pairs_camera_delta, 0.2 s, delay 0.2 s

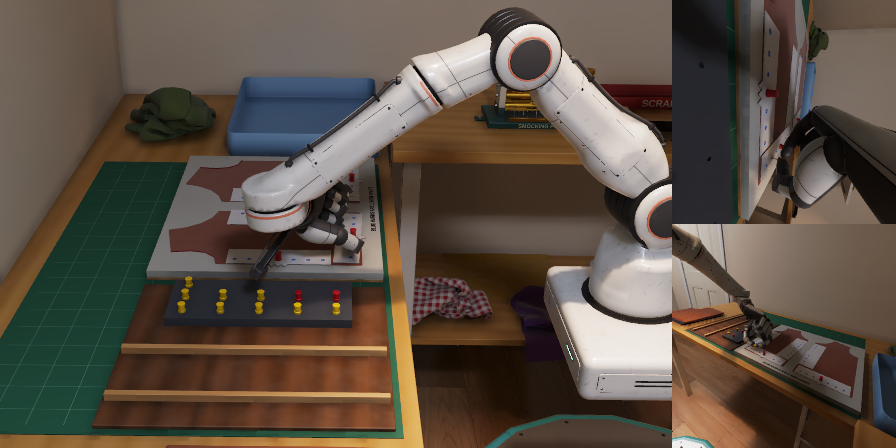R 32 26 1580, 73 38 56, -40 -42 81, 0, tips 25 53 155, 27 79 157, 9 64 89, -14 61 80, -32 60 73. Base. Camera 785, 1 -89 -46

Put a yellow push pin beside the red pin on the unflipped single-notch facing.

position x=+3 y=+0 z=+1 thumb thumb_x=+2 thumb_y=+11 thumb_z=-5 index index_x=+1 index_y=-9 index_z=-5 middle middle_x=+0 middle_y=+0 middle_z=+0 ring ring_x=+0 ring_y=+0 ring_z=-1 little little_x=+1 little_y=+0 little_z=+0 | base forward=+0 left=+0 turn_left=+0.0
